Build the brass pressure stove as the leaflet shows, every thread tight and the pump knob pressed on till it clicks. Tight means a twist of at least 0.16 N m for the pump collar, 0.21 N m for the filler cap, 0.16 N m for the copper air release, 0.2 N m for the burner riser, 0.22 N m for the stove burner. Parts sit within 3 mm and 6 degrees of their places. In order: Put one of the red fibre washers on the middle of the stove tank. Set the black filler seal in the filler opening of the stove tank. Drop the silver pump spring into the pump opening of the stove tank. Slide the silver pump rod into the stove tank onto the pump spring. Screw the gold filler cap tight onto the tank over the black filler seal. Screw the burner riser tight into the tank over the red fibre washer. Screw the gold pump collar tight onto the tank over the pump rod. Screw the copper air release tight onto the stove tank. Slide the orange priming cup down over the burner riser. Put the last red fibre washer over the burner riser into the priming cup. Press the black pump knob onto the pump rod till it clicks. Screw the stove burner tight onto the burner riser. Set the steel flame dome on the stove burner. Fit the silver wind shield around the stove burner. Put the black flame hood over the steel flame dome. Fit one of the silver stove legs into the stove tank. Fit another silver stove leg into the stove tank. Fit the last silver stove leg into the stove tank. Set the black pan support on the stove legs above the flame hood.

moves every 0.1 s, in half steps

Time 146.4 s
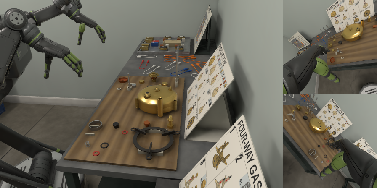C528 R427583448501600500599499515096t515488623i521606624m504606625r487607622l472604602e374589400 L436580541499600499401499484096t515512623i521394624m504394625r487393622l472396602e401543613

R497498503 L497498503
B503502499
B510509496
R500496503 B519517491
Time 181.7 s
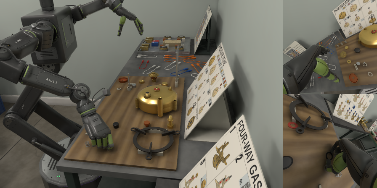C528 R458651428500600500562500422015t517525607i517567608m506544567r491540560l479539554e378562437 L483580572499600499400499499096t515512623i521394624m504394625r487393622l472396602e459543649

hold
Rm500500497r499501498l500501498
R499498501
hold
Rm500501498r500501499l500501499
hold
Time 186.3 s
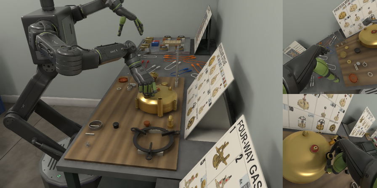C528 R501631489500600499562499421016t516524607i517566607m506544567r490541560l478540554e433572453 L483580572499600499400499499096t515512623i521394624m504394625r487393622l472396602e459542649

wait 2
Ri500499500m500500501
Rt500500501i500499500m500501500
Rt500498500i500502500m500500499
Rt499495501i499504500m500500499
Rt500494500i499508500m500499502r500500502l500500501
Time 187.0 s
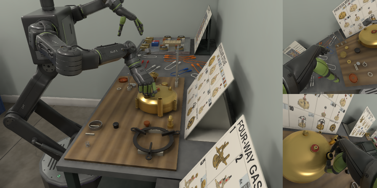C528 R501632489500600499562499421021t515521607i517569608m506544566r490541560l478540554e433573453 L483580572499600499400499499096t515512623i521394624m504394625r487393622l472396602e459542649

Rt500497500m500500505r500499503l501499502
Rt501499499m500500506r500498503l501498503
Rr500499503l501499503
R500488500m500500503l500500502
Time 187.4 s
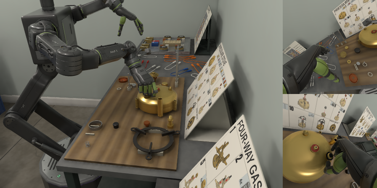C528 R501631489500600499562499421025t516519606i516575607m506544573r490540564l479539557e433573453 L483580572499600499400499499096t515512623i521394624m504394625r487393622l472396602e459542649

R500474500r500500502l500500502
R487466488500498500500
R464470468500494500500r500500501
R445478448500492500500l500501501
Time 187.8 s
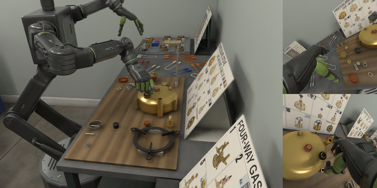C528 R497626484500600499564499423025t516519606i516575607m506543574r490540565l479538559e428570449 L483580572499600499400499499096t515512623i521394624m504394625r487393622l472396602e459542649

R431486433500490500500
R425494428500488500500
R423496427500488500500
R425500428500486500500
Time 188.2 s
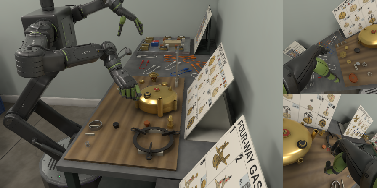C528 R483625470500600499570499428025t516519606i516575607m506543574r490540566l479539559e406567439 L483580572499600499400499500096t515512623i521394624m504394625r487393622l472396602e459542649

R425502428500486500500
R422504428500488500500
R422504425500488500500e378480501
R423506424500488500500e383484514
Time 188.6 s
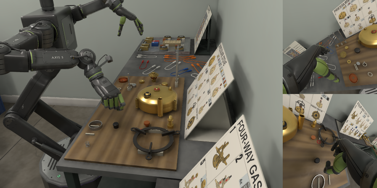C528 R467626454500600499576499436025t516519606i516575607m506543574r490540566l479539559e379562437 L483580572499600499400499499096t515512623i521394624m504394625r487393622l472396602e459543649

R426510426500488500500
R425518428500488500500
R426524429500488500500
R434530433500490500500
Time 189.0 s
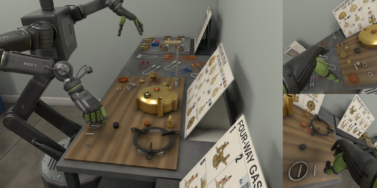C528 R449631436500600499583499444025t516519606i516575607m506543574r490540566l479539559e358557442 L483580572499600499400499500096t515512623i521394624m504394625r487393622l472396602e459543649

R444536445500490500500
R461540463e478498510
R478538480500496500500
R493530493
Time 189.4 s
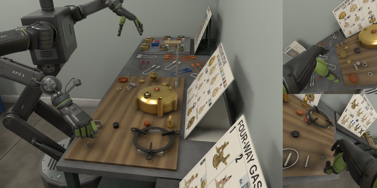C528 R442640428500600499585499448025t516519606i516575607m506543574r490540566l479539559e353556445 L483580572499600499400499500096t515512623i521394624m504394625r487393622l472396602e459543649

R499520499
R500512503
hold
hold
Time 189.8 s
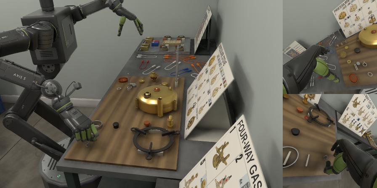C528 R442642428500600499585499448025t516519606i516575607m506543574r490540566l479539559e354557444 L483580572499600499400499500096t515512623i521394624m504394625r487393622l472396602e459543649

hold
R499510504t501504500i501495500
R500522506
R500526506t500504500i500495500
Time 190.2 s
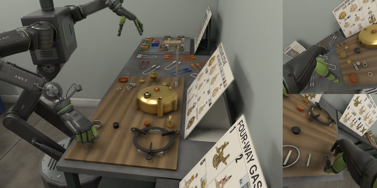C528 R442645429500600499585499448020t517522606i517570607m506543574r490540566l479539559e355558444 L483580572499600499400499499096t515512623i521394624m504394625r487393622l472396602e459543649

R499522504i500497500
R499518504i500498500
R499512501t500503500
R499506501t500501500i500498500
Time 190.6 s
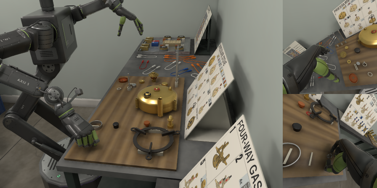C528 R442649429500600499585499448016t517525606i517568607m506543574r490540566l479539559e357560443 L483580572499600499400499500096t515512623i521394624m504394625r487393622l472396602e459543649

Rt501504499i501494498m500500498r500501498l500500498
Rt500501500i500499500m499500500r499500500l500499500
Ri500502501m500500501r500500501l500500501
Rt500503500i500497501
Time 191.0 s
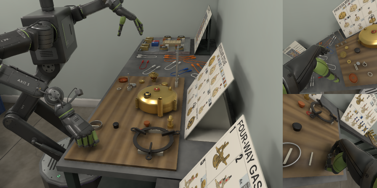C528 R442650429500600499585499448013t517527606i517567608m506543574r490540566l479539560e357560443 L483580572499600499400499499096t515512623i521394624m504394625r487393622l472396602e459543649

Rt501504500
Rt501504500
Rt501504500i501495500
Ri501495500
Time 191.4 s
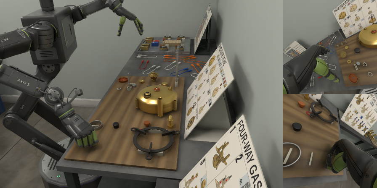C528 R442650429500600499585499448006t518531606i518561608m506543574r490540566l479539560e357560443 L483580572499600499400499499096t515512623i521394624m504394625r487393622l472396602e459543649

Rt500502500i501495500
Rt500498499i500499499
Rt500501498i500498498m500500499r500500499l500500498
Rt500504498i500496497m500500497r500500497
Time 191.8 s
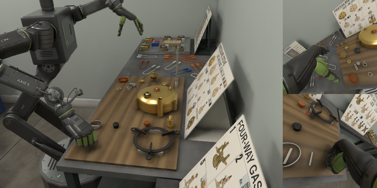C528 R442650429500600499585499448004t518532605i518558607m506543574r490540565l478539559e357560443 L483580572499600499400499499096t515512623i521394624m504394625r487393622l472396602e459543649

Rt501506498l501500497
Ri501494498m500500497r500500497
Rt500503499i501495498m500500497r500500497l501501497
Rt499501500i500497499m500500497
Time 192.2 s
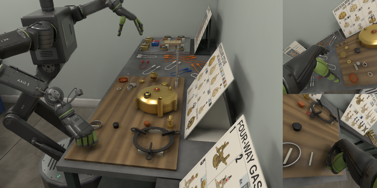C528 R442650429500600499585499448003t518533606i518559608m507544570r491540561l479540556e357560443 L483580572499600499400499499096t515512623i521394624m504394625r487393622l472396602e459543649

R500494500m500500497r500500497l500500498
R500480500m500500497r499501498l500501498
R502464504t500501499
R511448512
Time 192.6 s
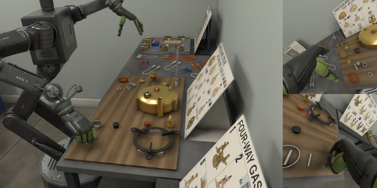C528 R442645429500600499585499448003t518533606i518559608m507544566r490541559l479541553e356558443 L483580572499600499400499500096t515512623i521394624m504394625r487393622l472396602e459543649

R528436520
R551436532e519502490
R572442545e543516482
R584452553e564520476
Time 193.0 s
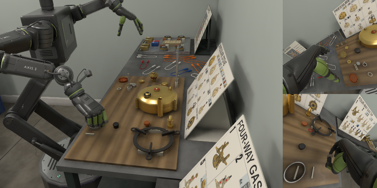C528 R455632437500600499585499448003t518533606i518559608m507544566r490541559l479541553e360558442 L483580572499600499400499499096t515512623i521394624m504394625r487393622l472396602e459542649

R585462555
R590466556
R590474556
R591476557
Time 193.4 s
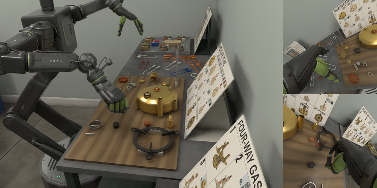C528 R471626447500600499585500448003t518533606i518559608m507544566r490541559l479541553e378562437 L483580572499600499400499499096t515512623i521394624m504394625r487393622l472396602e459543649

R593476558
R593482558
R591486557
R591488557
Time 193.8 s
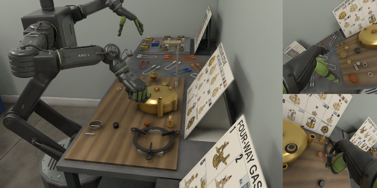C528 R494623461500600500585500448003t518533606i518559608m507544566r490541559l479541553e402566438 L483580572499600499400499499096t515512623i521394624m504394625r487393622l472396602e459543649

R591490557e604506528
R584490553e594500533
R575492548i501496498r500501500
R552500535m500501500
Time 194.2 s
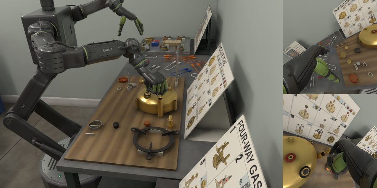C528 R512622471500600500585500448003t518533606i518559608m507544566r490541559l479541553e422567445 L483580572499600499400499499096t515512623i521394624m504394625r487393622l472396602e459542649

R531506522m500501499r500501499
R512508511t500502499i501495498l500500499
R502510504m500500499
R499508501t500501499i500497498
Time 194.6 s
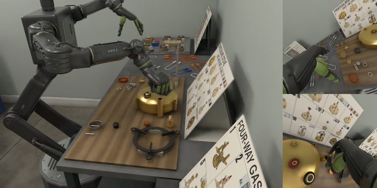C528 R515624473500600499585500448003t518533606i519558608m507544565r490542558l478541553e426568448 L483580572499600499400499499096t515512623i521394624m504394625r487393622l472396602e459542649

Rm500500501l500500501
Rr500500501
Ri501496498l501499501
hold
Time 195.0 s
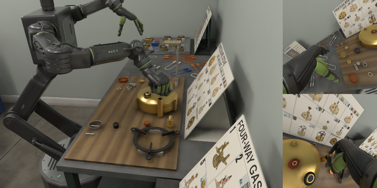C528 R515625473500600499585499448003t518533606i518559608m507544566r490542559l478541554e427569448 L483580572499600499400499500096t515512623i521394624m504394625r487393622l472396602e459542649

hold
R496498502
R496502502
R496506502
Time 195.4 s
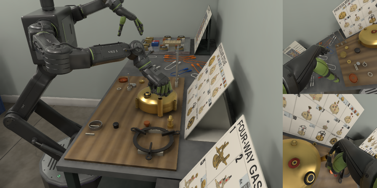C528 R515625473500600499585499448003t518533606i519559608m507544566r490542559l479540554e426569448 L483580572499600499400499499096t515512623i521394624m504394625r487393622l472396602e459542649

R497506500
R497506500
R499506501
R497506503
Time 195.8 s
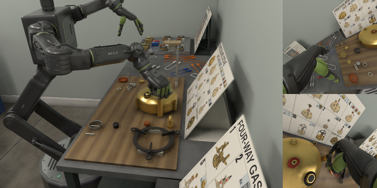C528 R515627473500600499585499448003t518533606i519559608m507544566r490542559l479540554e426569448 L483580572499600499400499499096t515512623i521394624m504394625r487393622l472396602e459542649

R497506503
R499506501
R499500501
hold
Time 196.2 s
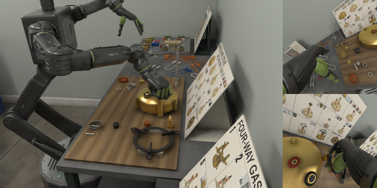C528 R514628473500600499585499448003t518533606i519559608m507544566r490542559l479540554e426570448 L483580572499600499400499499096t515512623i521394624m504394625r487393622l472396602e459542649

hold
hold
Rt500501500i500498499 L499484513500502500500
R499494501t500499500i500500501 L502472528500504500500
R497480503t500498500i500502500 L504468552500508500500
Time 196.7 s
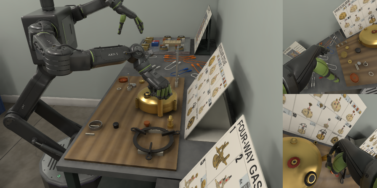C528 R515628473500600499585499448004t518533606i518559608m507544566r490542559l479540554e426570448 L483577574499600499400499501096t515512623i521394624m504394625r487393622l472396602e458542651

R496466507t500496500i500504499 L506474575500512500500
R483458528500498500500t499493500i499508499m500500502r500500502l500500501 L508484590499516499500
R471458554500494500500t500496500m500499505l500500503 L510494597499516499500
R459466579500490500500t500499500i499503500m500500505 L510502594500514500500
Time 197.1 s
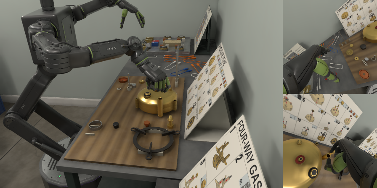C528 R511621479501600499586499449014t517526606i518566608m507544568r490542561l479540555e426568447 L485574592499600499401499512096t515512623i521394624m504394625r487393622l472396602e450546669

R453476592500486500500t500501500m500500505r500500502l500500503e509492505 L508508582500514500500
R450484598500486500500e519492512 L505514558500510500500
R449488599500486500500r500500502e525492514 L504514538500506500500
R449494599500486503500m500500501r500500502l500500501 L501510517e487510515
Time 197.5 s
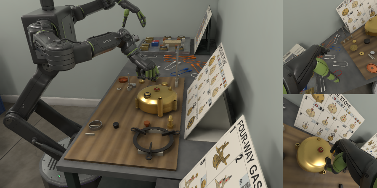C528 R501617499501600499591498458013t517527606i517566608m507544573r490542563l478540558e429566449 L487577606499600499402499519096t515512623i521394624m504394625r487393622l472396602e442551681

R450494598500486503500 L499500504e495498506
R449496599500486500500r500500502l500499501
R448500598500486500500r500499501
R449502599501486501500r500499501
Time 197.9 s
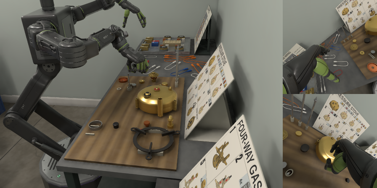C528 R490617520501600499595499468013t517527606i517566608m507544574r490541565l478539559e438567456 L487577606499600499402499519096t515512623i521394624m504394625r487393622l472396602e441551682

R452504599501486501500r500499501
R456506592500488500500
R459508579500490500500
R469516556500492500500
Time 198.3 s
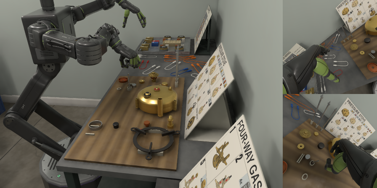C528 R482618538501600499597499476013t517527606i517566608m507544574r490540566l478539559e449570468 L487577606499600499402499519096t515512623i521394624m504394625r487393622l472396602e441551682

R482520532e520506529
R491518513500498500500e509502514
R496514502e500510503
R497508500501498501500e497508497
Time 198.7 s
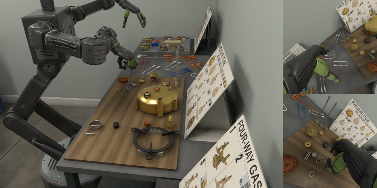C528 R478622544501600499598499479013t517527606i517566608m507544574r490540566l478539559e452572472 L487577606499600499402499519096t515512623i521394624m504394625r487393622l472396602e441551682

R499502499
R499500499500500500500
hold
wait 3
R497498497 L496496499
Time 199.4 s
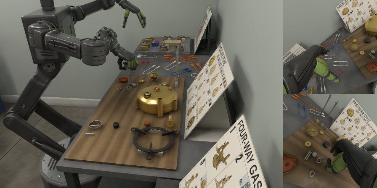C528 R478623544501600499598499479013t517527606i517566608m507544574r490540566l478539559e452572472 L487577606499600499402499519096t515512623i521394624m504394625r487393622l472396602e441551682

hold
hold
hold
R496514499t500501500i500499500
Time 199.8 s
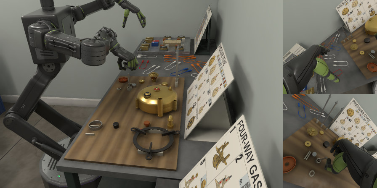C528 R478623544501600499598499479013t517527606i517566608m507544574r490540566l478539559e452572472 L487577606499600499402499519096t515512623i521394624m504394625r487393622l472396602e441551682

R494528498
R494532498
R497528497
R499522499
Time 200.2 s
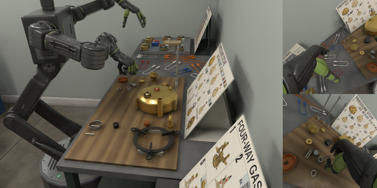C528 R477630543501600499598499479012t518528606i517566608m507544574r490540566l478539559e451576471 L487577606499600499402499519096t515512623i521394624m504394625r487393622l472396602e441551682

R497516500
R497508500
hold
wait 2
Rt500504500i501495500
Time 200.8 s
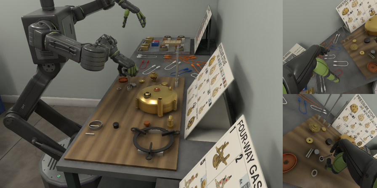C528 R477632543501600499598499479012t518528606i517566608m507544574r490540566l478539559e451577471 L487577606499600499402499519096t515512623i521394624m504394625r487393622l472396602e441551682

hold
Rt500504500i501495500
Ri500495500
Rt500502500i500495500
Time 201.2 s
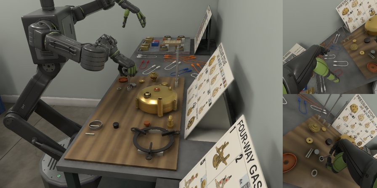C528 R477632543501600499598499479003t518533606i518558608m507544574r490540566l478539559e451577471 L487577606499600499402499519096t515512623i521394624m504394625r487393622l472396602e441551682

Rt500502500i500495500
Rt500503500i501495500
Rt500503500i501495500
Rt500503500
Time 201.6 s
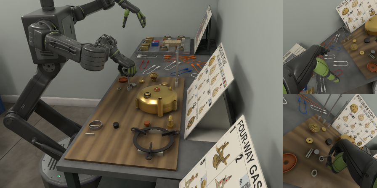C528 R477632543501600499598499479000t518535607i519553608m507544574r490540566l478539559e451577471 L487577606499600499402499519096t515512623i521394624m504394625r487393622l472396602e441551682

Rt500500499i500499499l501500500
Rt500503497i500497497m500500498r500500498l501500499
Rm500500497r500500497l501500497
Rt501505498i501496498m500500497r500500497
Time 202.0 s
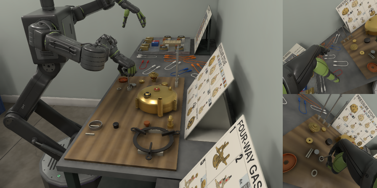C528 R477632543501600499598499479000t517536605i519553607m507544571r490540564l479539557e451577471 L487577606499600499402499519096t515512623i521394624m504394625r487393622l472396602e441551682

Rm500500497r500500497l501500497
Rm500500497r500500497
Rm500500497r500500497l500500498
Rm500500497r500500497l500500498
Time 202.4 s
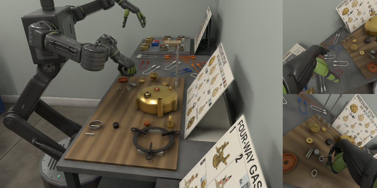C528 R477632543501600499598499479000t518536606i519553608m507544568r490540560l479539554e451577471 L487577606499600499402499519096t515512623i521394624m504394625r487393622l472396602e441551682

hold
Rm500500497r500501497l500501498
R499490499
R499478499m500500497
R497464497m500501498r499501499l500501499
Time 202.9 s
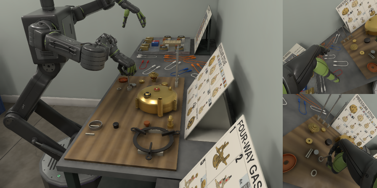C528 R477630543501600499598499479000t518536606i519553608m507544564r491541557l479540552e451576471 L487577606499600499402499519096t515512623i521394624m504394625r487393622l472396602e441551682

R499456499e504470498
R504444490
R513430474i501495498r500502499l500501499
R521430452
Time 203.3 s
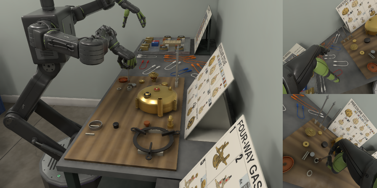C528 R479618541501600499598499479000t518536606i520553608m507545563r490542556l478542551e450569468 L487577606499600499402499519096t515512623i521394624m504394625r487393622l472396602e441551682

R530438433499500499500
R536448420500500497500
R542458414500500497500
R544466411500500497500
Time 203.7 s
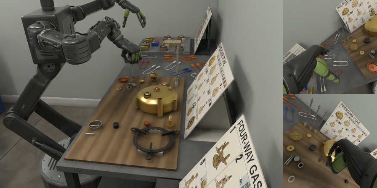C528 R487607525502600499598498479000t518536606i520552608m507545563r490543556l478542551e438564456 L487577606499600499402499519096t515512623i521394624m504394625r487393622l472396602e441551682

R544472411e441488455
R544478411498500496500e444490461
R544482411
R544486408500500497500
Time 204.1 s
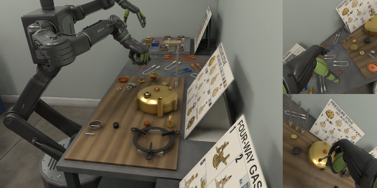C528 R497603505504600499598496479000t518536606i520552608m507545563r490543556l478542551e427562448 L487577606499600499402499519096t515512623i521394624m504394625r487393622l472396602e441550682

R546488407500500497500
R546494410498500496500
R544496411
R542500417498500496500
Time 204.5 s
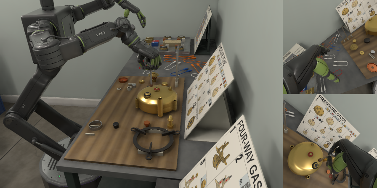C528 R508602485505600498598495479000t518536606i520552608m507545563r490543556l478542551e420563444 L487577606499600499402499519096t515512623i521394624m504394625r487393622l472396602e441550682

R537504426
R528508442500500497500
R515512465
R506516484
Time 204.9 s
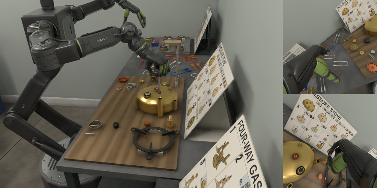C528 R514604472507600498598493480000t518536606i520552608m507545563r490543556l478542551e419564444 L487577606499600499402499519096t515512623i521394624m504394625r487393622l472396602e441550682

R501516496
R499510501
R497504503
hold
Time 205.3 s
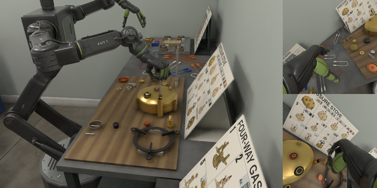C528 R515607472507600498598493480000t518536606i520552608m507545563r490543556l478542551e419565444 L487577606499600499402499519096t515512623i521394624m504394625r487393622l472396602e441550682

hold
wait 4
R499496504
hold
Rt502504499i500495497
